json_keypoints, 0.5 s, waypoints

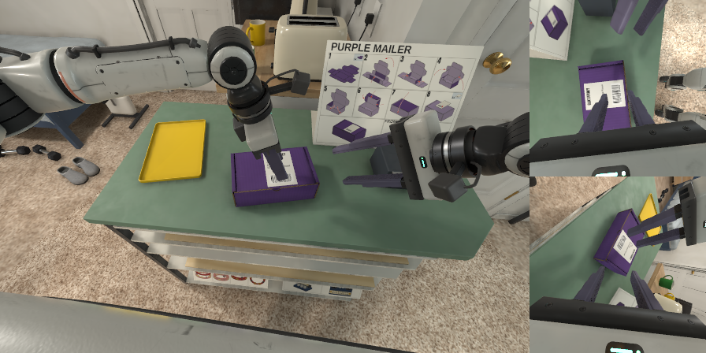R 462 -122 161, 42 58 -70, 55 45 70, 60. L 470 19 128, 12 -29 -95, -96 -28 -4, 46. Base. Head 8 52. Camera 144 10 502, 61 8 -79, 13 -99 0
{"right": {"points": [411.5, -191.2, 244.9, 439.9, -139.8, 132.8, 483.8, -103.5, 189.3]}, "left": {"points": [455.3, 53.6, 242.2, 438.3, 9.5, 127.0, 501.5, 28.0, 129.5]}, "base": [0.0, 0.0, 0.000], "head": [0.131, 0.908]}

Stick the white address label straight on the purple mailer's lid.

{"right": {"points": [415.3, -204.4, 267.7, 443.7, -153.0, 155.6, 487.6, -116.6, 212.1]}, "left": {"points": [441.7, 139.7, 274.2, 411.4, 92.1, 158.8, 499.5, 117.6, 161.6]}, "base": [0.3, 0.1, 0.000]}
